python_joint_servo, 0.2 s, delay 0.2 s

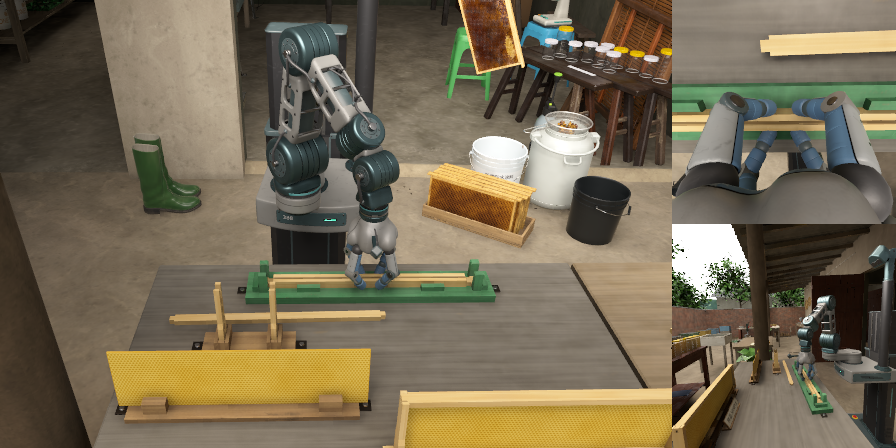R joints -7 -35 3 134 0 43 172, 428 201 37, 1 1 -100, -64 -77 -1, 35, tips 0 -27 157, 28 0 156, 0 27 157, -28 0 157. Torso joints 509. Base. Camera 1444 183 833, -84 -5 -54, -7 100 2
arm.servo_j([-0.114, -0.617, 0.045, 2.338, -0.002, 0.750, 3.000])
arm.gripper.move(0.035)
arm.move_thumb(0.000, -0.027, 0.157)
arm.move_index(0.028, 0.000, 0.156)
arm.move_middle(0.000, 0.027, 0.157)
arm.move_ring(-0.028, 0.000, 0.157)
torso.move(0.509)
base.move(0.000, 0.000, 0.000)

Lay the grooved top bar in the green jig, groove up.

arm.servo_j([-0.115, -0.616, 0.043, 2.337, -0.001, 0.754, 3.000])
arm.gripper.move(0.040)
arm.move_thumb(0.000, -0.030, 0.157)
arm.move_index(0.031, 0.000, 0.157)
arm.move_middle(0.000, 0.031, 0.157)
arm.move_ring(-0.031, 0.000, 0.157)
